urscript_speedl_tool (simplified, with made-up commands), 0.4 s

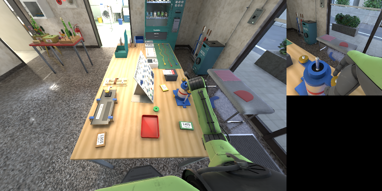R 336 494 495, -14 90 41, 95 0 32, 20, tips 21 22 124, 15 71 125, 6 43 74, -10 40 66. Base. Head -8 48. Camera 652, 0 74 67, 100 0 0

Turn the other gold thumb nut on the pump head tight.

speedl(in_tool([-0.013, 0.002, -0.005, -0.01, 0.00, 0.02]), a=5)
rq_move(205)
set_thumb([-0.015, 0.001, 0.000])
set_index([0.000, 0.000, 0.000])
set_middle([0.000, 0.000, 0.000])
set_ring([0.000, 0.000, 0.000])
set_base([0.000, 0.000, 0.000])
set_head([0.00, 0.00])
